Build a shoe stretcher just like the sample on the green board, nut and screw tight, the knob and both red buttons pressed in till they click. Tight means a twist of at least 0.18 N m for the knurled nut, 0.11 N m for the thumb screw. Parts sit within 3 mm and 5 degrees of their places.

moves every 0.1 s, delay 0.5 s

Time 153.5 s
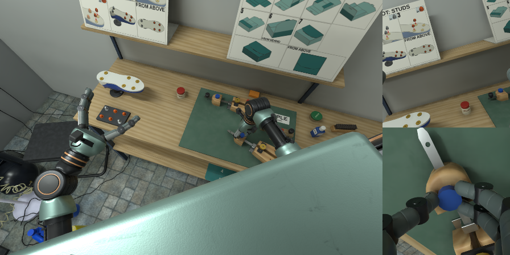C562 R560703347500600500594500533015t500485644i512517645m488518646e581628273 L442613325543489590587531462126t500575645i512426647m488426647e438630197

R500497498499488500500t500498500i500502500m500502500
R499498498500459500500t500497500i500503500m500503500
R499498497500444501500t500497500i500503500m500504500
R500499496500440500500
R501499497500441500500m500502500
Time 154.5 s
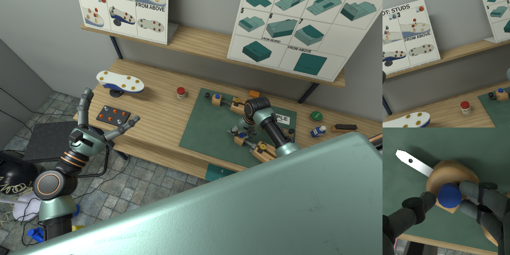C562 R560703346500600500597500522025t500480645i512522646m488523646e582627272 L442613325543490590587531462126t500575645i512426647m488426647e438630196

R502499499500441500500t500498500
R502499500500439500500
R501499500500440500500
R501499500500439500500t500498500
R501499500500441500500i500501500m500501500
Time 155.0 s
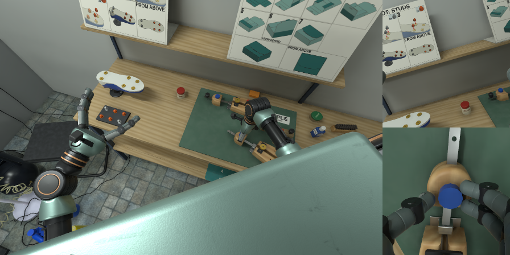C562 R561702346500600499538500593026t500480644i512522646m488523646e582627271 L442613325543490590587531462126t500575645i512426647m488426647e438630196

R501499500500441500500t500498501
R501499501500440500500t500498501
R500499501500440500500
R500499501500441500500i500501500
R500500500500439500500
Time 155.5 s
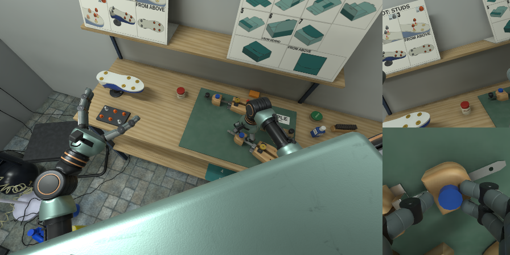C562 R562703346500600500430500571028t500477645i512522646m488523646e583627271 L442613325543490590587531462126t500575645i512426647m488426647e438630196

R499499500500439500500
R499499500500440500500
R499499500500441500500t500502500i500498500m500498500
R500499500500457500500t500505500i500491500m500495500
R500499500501475500500
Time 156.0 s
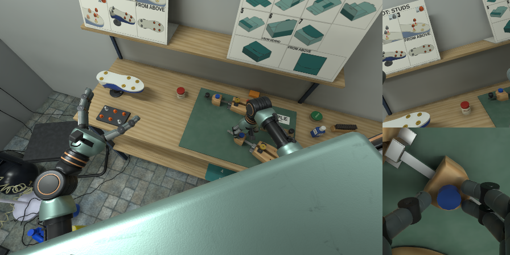C562 R562702347500600500404500473031t500475645i512523646m488524647e583627272 L442613325543490590587531462126t500575645i512426647m488426647e438630196

R500499499501491500500t500505500i500496500m500495500
Rt500505500i500501500m500495500
Rm500495500
Rt500507497i500494498m500495498
Rt500515493i500487496m500489495
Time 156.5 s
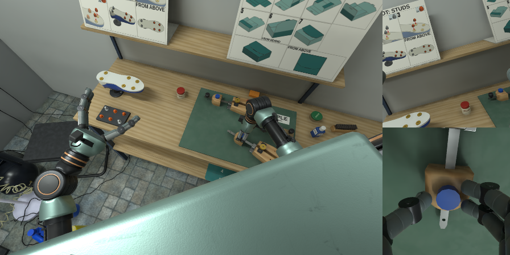C562 R562702348500600500463500407026t500478645i512520646m488521647e582627273 L442613325543490590587531462126t500575645i512426647m488426647e438630196

Rt500520490i500483494m500484493
Rt500517492i500487495m500485494
Rt500513495i500490497m500488496
Rm500487496
hold
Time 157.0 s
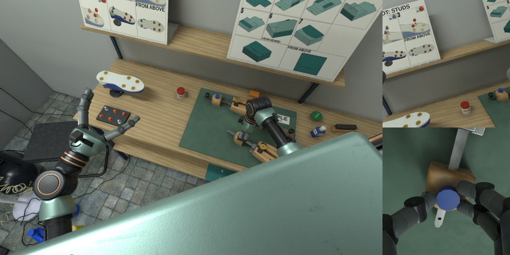C562 R562702348500600501467501406018t500482645i512517646m488518647e582627272 L442613325543490590587531462126t500575645i512426647m488426647e438630196

hold
R500502498500523500500
R501505498499547500500
R501505497499558500500
R501504497500561500500t500516493i500489496m500486495
R501504497500561500500t500518492i500488495m500485494
R501504497500561500500i500488496
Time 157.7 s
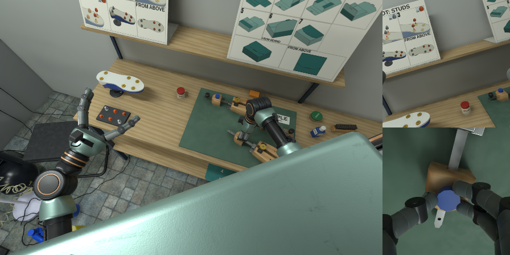C562 R562703347500600501464500407016t500483645i512515646m488518646e582627272 L442613325543490590587531462126t500575645i512426647m488426647e438629196

R500504497500560500500m500484494
R500504497500561500500t500519492i500487496
R500504498499560500500i500487495
R500504498499560500500m500483494
R500504498500560500500
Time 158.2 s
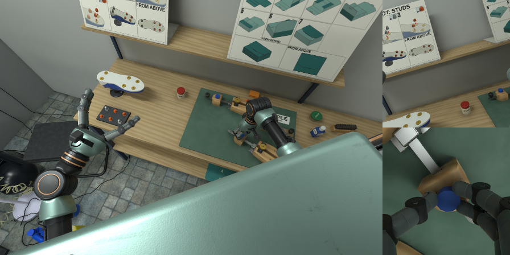C562 R562703347500600500402500482016t500483645i512514645m488517646e583627272 L442613325543489590587531462126t500575645i512426647m488426647e438630197

R500504498500560500500
R500504498500562500500
R500504498500561500500
R500504498500560500500
R500504499499561501500
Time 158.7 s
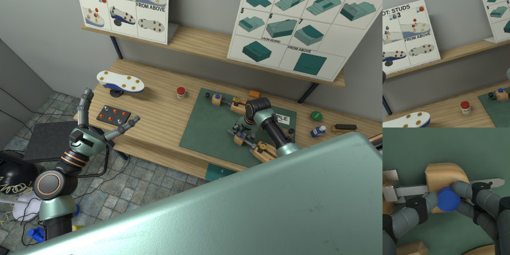C562 R561703347500600500436500577015t500483645i512514645m488517646e582627272 L442613325543489590587531462126t500575645i512426647m488426647e438630197

R500504499499561501500
R501504499500560500500
R501504498500560500500
R501504498500561500500
R501504499499561501500
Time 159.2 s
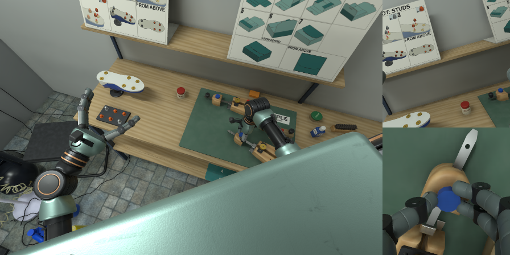C562 R561703347500600501526499596015t500483645i512514645m488518646e582628272 L442613325543489590587531462126t500575645i512426647m488426647e438630197

R501504498499561501500
R501503498500559500500t500515494i500490497m500487496
R501501498500543500500t500506498i500496499m500495499
R500497498500520500500t500499500i500501500m500501500
R500497497500487500500t500498500i500502500m500502500
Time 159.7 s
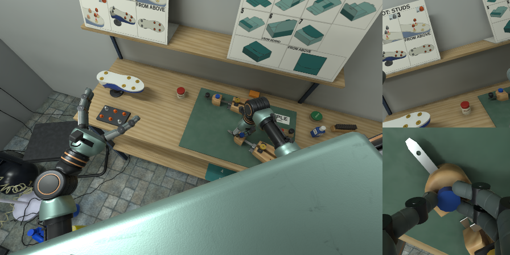C562 R561703348500600501599499514015t500483645i512514645m488518646e581627273 L442613325543489590587531462126t500575645i512426647m488426647e438630197

R499498497500459500500t500497500i500503500m500503500
R499498497500444500500t500497500i500504500m500504500
R499498497500441500500t500495500i500506500m500504500
R499499498500441500500i500506500
R500499498500441500500
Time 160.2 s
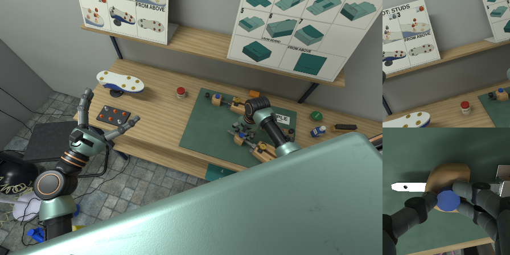C562 R561703348501600500585500447019t500482645i512515646m488519647e581627272 L442613325543490590587531462126t500575645i512426647m488426647e438630196

R500500498500440500500
R501499498500440500500
R501499498500439500500
R501499498500439500500
R501499499500440500500
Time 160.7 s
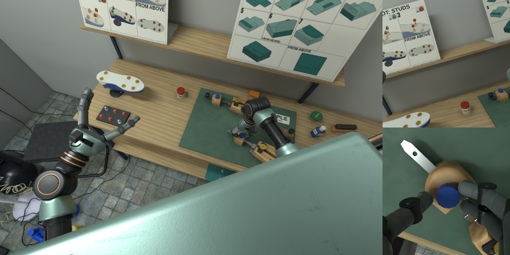C562 R561702347500600500591500542030t500476645i512522646m488523646e582627272 L442613325543490590587531462126t500575645i512426647m488426647e438630196

R502499499500441500500
R502499500500440500500
R502499500500441500500
R501499500500440500500
R501499499500439499500
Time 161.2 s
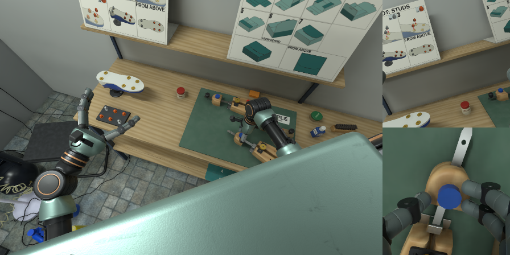C562 R561702346500600500506500600031t500475645i512524646m488524646e582627271 L442613325543490590587531462126t500575645i512426647m488426647e438630196

R500499500500441500500
R500499500500441500500
R501499501500441500500
R500499500500440500500
R499499501500440500500
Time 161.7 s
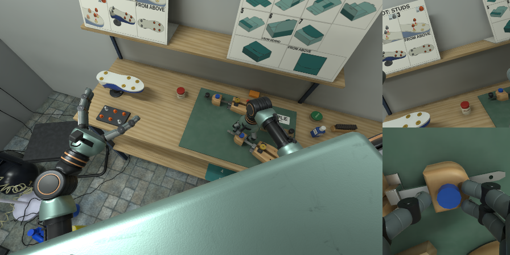C562 R562702346499600500422500562031t500475645i512524646m488524646e583627272 L442613325543490590587531462126t500575645i512426647m488426647e438630196

R499499500500441500500
R499499500500442500500t500502500i500499500m500498500
R500499500501457500500t500504500i500491500m500495500
R500499500501476500500
Rt500504500i500496500m500495500
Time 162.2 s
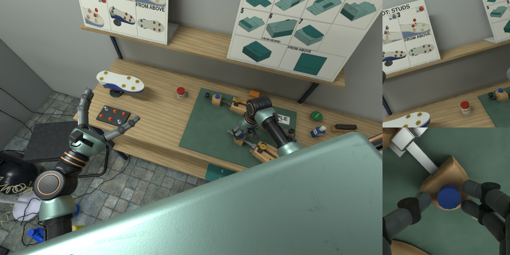C562 R562702347500600499412500452031t500475645i512524646m488524646e582627273 L442613325543490590587531462126t500575645i512426647m488426647e438630196

R500499499500498500500t500504500i500496500m500495500
Rt500504500i500501500m500495500
Rt500499500m500499500
R500499499500501500500t500506498i500495499m500495498
R501500498500519500500t500515494i500488496m500488495
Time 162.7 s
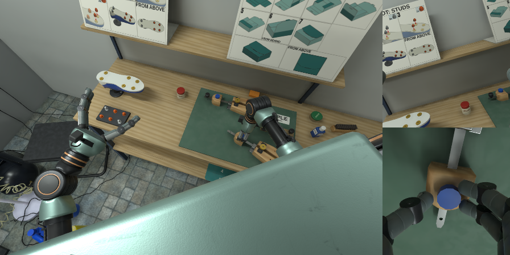C562 R562702348500600500465500406024t500478645i512519646m488520646e582627273 L442613325543490590587531462126t500575645i512426647m488426647e438630196

R502500498500542500500t500518492i500486495m500486494
R502501497500556500500t500513495i500491497m500489496
R501504497500559500500t500514494i500490496m500488496
R501505498500560500500t500516493i500487495m500486495
R501504498500560500500t500519492i500486495m500484494
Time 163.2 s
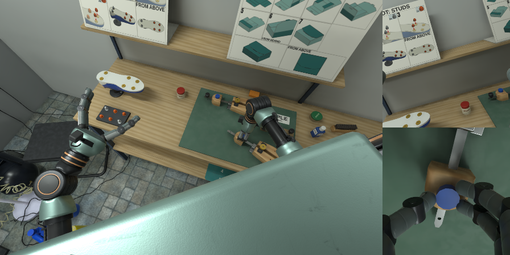C562 R562702348500600500459500409018t500482645i512516646m488517646e582627273 L442613325543490590587531462126t500575645i512426647m488426647e438630196

R500504497500561500500t500520491i500485494m500483493
R500504498500561500500
R500504498499560500500
R500504498499560500500
R500504498500561500500
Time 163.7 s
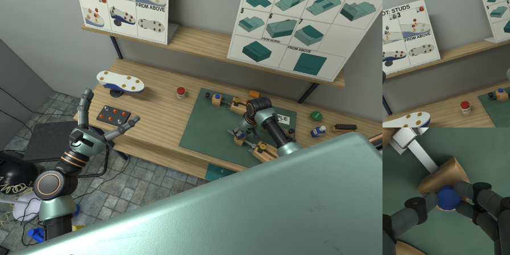C562 R562703348500600500401500488016t500483644i512515646m488517646e583627273 L442613325543489590587531462126t500575645i512426647m488426647e438630197

R500504498500560500500
R500504498500560500500
R500504498499561500500
R500504499499560500500
R500504499500561501500
